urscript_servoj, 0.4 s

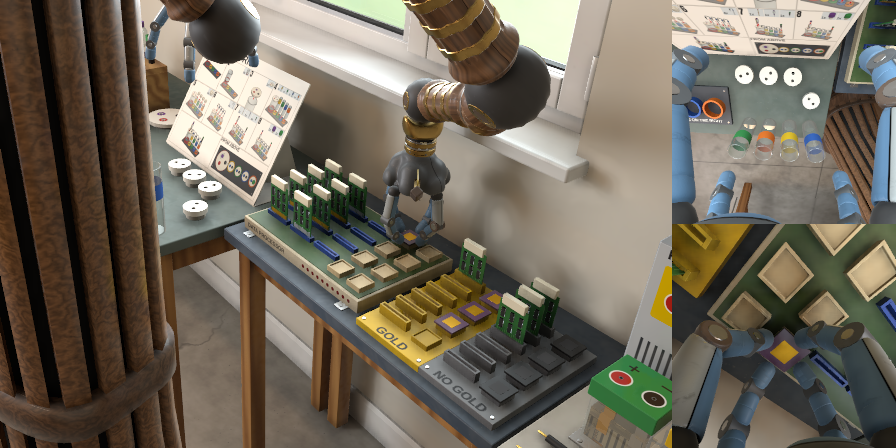R joints 39 45 -100 72 47 -70 -27, 643 -160 29, 0 0 -100, 32 95 0, 39, tips 0 -29 179, 30 0 179, 0 29 178, -29 0 179. L joints -48 43 84 111 -44 -107 67, 597 346 297, 3 2 -100, 49 -87 0, 195, tips 0 110 179, 110 0 179, 0 -110 179, -110 0 179. Torso joints 592. Base. Camera -545 -709 791, 74 45 -50, 55 -84 5
servoj([0.6864, 0.7824, -1.7446, 1.2643, 0.8200, -1.2295, -0.4646]) # right
rq_move(204) # right
set_thumb([0.000, -0.029, 0.179]) # right
set_index([0.030, 0.000, 0.179]) # right
set_middle([0.000, 0.029, 0.178]) # right
set_ring([-0.029, 0.000, 0.179]) # right
servoj([-0.8294, 0.7427, 1.4623, 1.9345, -0.7742, -1.8738, 1.1667]) # left
rq_move(0) # left
set_thumb([0.000, 0.110, 0.179]) # left
set_index([0.110, 0.000, 0.179]) # left
set_middle([0.000, -0.110, 0.179]) # left
set_ring([-0.110, 0.000, 0.179]) # left
set_torso([0.592])
set_base([0.000, 0.000, 0.0000])

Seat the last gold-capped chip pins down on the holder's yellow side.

servoj([0.6857, 0.7821, -1.7440, 1.2624, 0.8198, -1.2275, -0.4658]) # right
rq_move(214) # right
set_thumb([0.000, -0.027, 0.179]) # right
set_index([0.029, 0.000, 0.178]) # right
set_middle([0.000, 0.025, 0.178]) # right
set_ring([-0.024, 0.000, 0.179]) # right
set_base([0.000, 0.000, -0.0002])
